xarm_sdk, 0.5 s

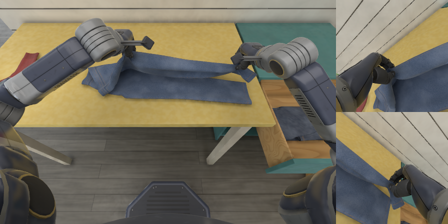R 549 -260 914, 26 0 -96, 96 0 26, 0, tips 15 46 121, 20 59 125, 4 58 125, -12 53 121, -28 55 109. L 575 134 944, 28 0 -96, -96 1 -28, 0, tips 15 -49 120, 23 -59 126, 4 -56 125, -13 -51 122, -28 -53 109. Base. Head 0 58. Camera 103 -1 1312, 53 0 -85, 0 -100 0
right.set_servo_cartesian([548.8, -259.6, 913.8, 164.8, -0.1, 89.9])
right.set_gripper_position(0)
right.move_thumb(14.9, 45.6, 121.0)
right.move_index(20.3, 59.1, 125.1)
right.move_middle(3.8, 57.9, 124.5)
right.move_ring(-12.1, 53.1, 121.4)
right.move_little(-27.9, 55.1, 109.2)
left.set_servo_cartesian([575.0, 134.1, 943.6, -163.8, 0.1, -90.4])
left.set_gripper_position(0)
left.move_thumb(15.4, -49.1, 120.5)
left.move_index(22.6, -59.4, 126.1)
left.move_middle(4.2, -55.9, 124.9)
left.move_ring(-12.7, -51.1, 122.1)
left.move_little(-27.6, -53.2, 109.2)
base.move(0.0, 0.0, 0.0)
head.move(0.0, 58.0)

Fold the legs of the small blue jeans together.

right.set_servo_cartesian([553.5, -258.7, 902.4, 161.1, -0.1, 89.5])
right.move_thumb(20.4, 76.8, 101.8)
right.move_index(19.8, 34.7, 113.9)
right.move_middle(4.6, 47.0, 119.4)
right.move_ring(-12.1, 53.3, 121.3)
right.move_little(-27.8, 55.1, 109.2)
left.set_servo_cartesian([552.5, 137.1, 913.4, -156.9, 0.2, -90.4])
left.move_thumb(20.5, -78.7, 101.3)
left.move_index(19.0, -33.2, 113.8)
left.move_middle(4.9, -44.7, 119.4)
left.move_ring(-12.6, -50.7, 121.9)
left.move_little(-27.6, -53.1, 109.2)
base.move(0.0, 0.1, 0.0)
head.move(-0.1, 57.9)
